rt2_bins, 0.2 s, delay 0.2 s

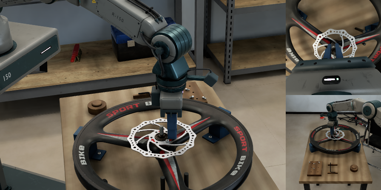R 742 -166 109, 0 0 -100, 35 -94 0, 13. Camera 1099 -1018 745, -39 77 -50, 90 42 -5

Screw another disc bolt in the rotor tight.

0 128 128 128 128 128 131 234
